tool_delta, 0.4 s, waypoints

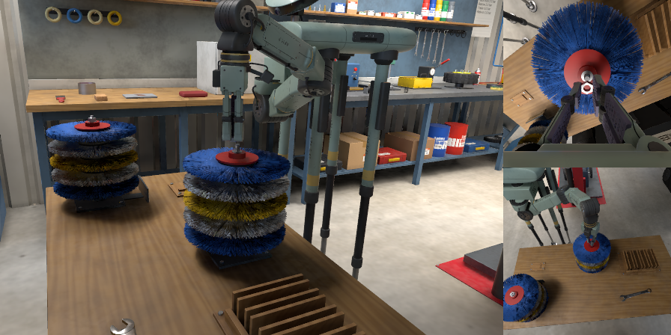R -34 199 880, 0 100 0, -7 0 -100, 19. Base. Camera 502, 1 31 95, 100 -4 0

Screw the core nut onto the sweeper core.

R510500503500500500496 B500500500
